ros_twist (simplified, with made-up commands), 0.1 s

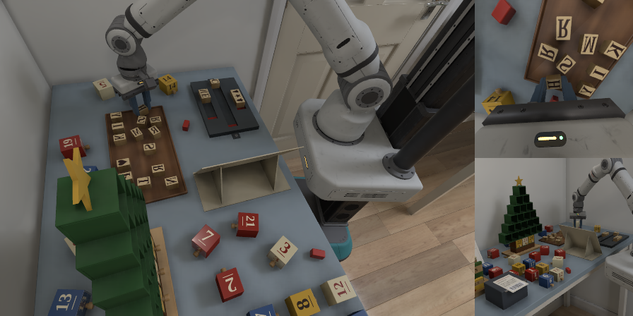R 661 -37 35, 0 0 -100, 71 70 0, 29. Base. Camera 463 564 601, -11 -60 -79, -99 4 11

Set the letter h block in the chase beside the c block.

twist: {linear: {x: -0.009, y: -0.010, z: 0.104}, angular: {x: 0.00, y: 0.00, z: 0.00}}
gripper: {position: 0.000}
cmd_vel: {linear: {x: 0.000, y: 0.000}, angular: {z: 0.00}}
